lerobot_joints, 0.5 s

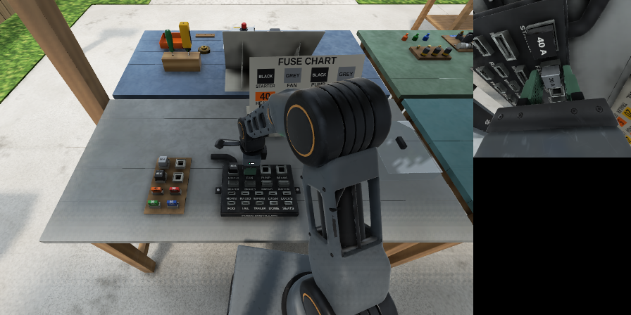R joints -26 31 111 0 38 -71, 445 192 67, 1 1 -100, 99 13 1, 38. Torso joints 534. Base. Head 8 54. Camera 13 177 703, 58 8 -81, 14 -99 0
{"j1.pos": -26.5, "j2.pos": 31.1, "j3.pos": 110.8, "j4.pos": 0.1, "j5.pos": 37.6, "j6.pos": -71.4, "grip.pos": 40, "t1.pos": 534.1, "forward.pos": 0.0, "left.pos": 0.0, "turn_left.pos": 0.0, "pan.pos": 8.0, "tilt.pos": 53.8}

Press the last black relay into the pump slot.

{"j1.pos": -27.6, "j2.pos": 28.6, "j3.pos": 110.1, "j4.pos": 0.1, "j5.pos": 40.9, "j6.pos": -70.2, "grip.pos": 40, "t1.pos": 534.1, "forward.pos": 0.0, "left.pos": 0.0, "turn_left.pos": 0.0, "pan.pos": 7.9, "tilt.pos": 53.8}
